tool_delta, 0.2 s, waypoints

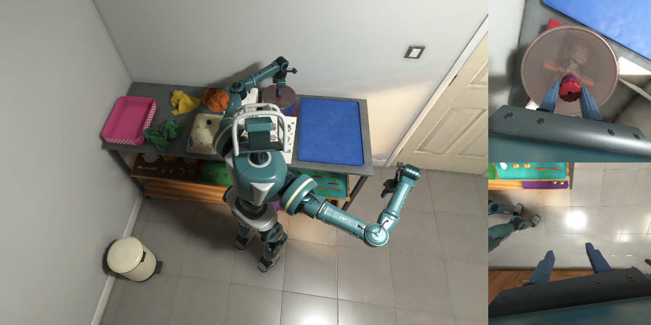R 631 1295 602, -1 100 0, 100 1 8, 60. L 161 1342 1338, 0 100 0, 5 0 -100, 38. Base. Camera 1578, -4 85 52, 100 4 0

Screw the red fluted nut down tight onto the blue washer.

R500500500 L500500499499500557462 B500500500
